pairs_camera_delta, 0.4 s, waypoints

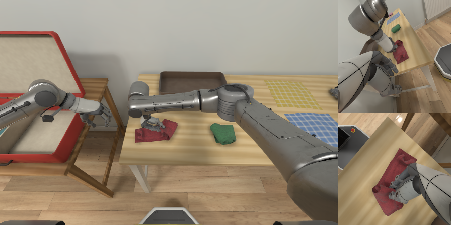R -42 75 722, 73 42 54, -69 48 55, 2, tips 16 38 135, 26 56 136, 7 57 136, -12 51 132. L -313 51 649, -1 64 77, -96 20 -18, 36, tips 14 -24 135, 25 -77 136, 6 -77 135, -12 -77 131. Base. Head 0 50. Camera 1467, 0 -64 -77

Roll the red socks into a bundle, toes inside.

R: position x=-10 y=+2 z=+6 rotation rx=+0.2 ry=-2.6 rz=-1.9 grip=-2 thumb thumb_x=+2 thumb_y=+19 thumb_z=-6 index index_x=-3 index_y=-10 index_z=-4 middle middle_x=-1 middle_y=-5 middle_z=-3 ring ring_x=+0 ring_y=+0 ring_z=+0 | L: position x=-16 y=+0 z=+0 rotation rx=-0.1 ry=-0.1 rz=+0.1 grip=-1 thumb thumb_x=+0 thumb_y=+1 thumb_z=-1 index index_x=+0 index_y=+0 index_z=+0 middle middle_x=+0 middle_y=+0 middle_z=+0 ring ring_x=+0 ring_y=+0 ring_z=+0 | base forward=+0 left=+0 turn_left=+0.0
